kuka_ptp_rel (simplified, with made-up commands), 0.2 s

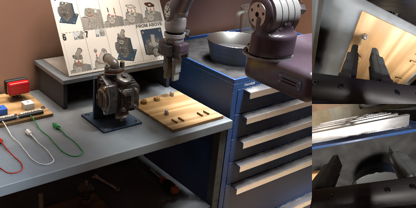R joints -8 0 34 123 0 23 8, 314 -156 222, 0 0 -100, 0 100 0, 94. L joints -6 40 41 66 -1 34 109, 497 149 90, -1 1 -100, -98 -21 1, 25. Torso joints 838. Base. Camera -792 1210 703, 72 -56 -40, -59 -80 6

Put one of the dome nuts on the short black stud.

R: PTP_REL {A1 0.04, A2 0.01, A3 0.00, A4 -0.01, A5 0.02, A6 -0.01, A7 -0.06}
L: PTP_REL {A1 0.22, A2 1.83, A3 0.08, A4 -1.05, A5 1.06, A6 -0.88, A7 -0.52}
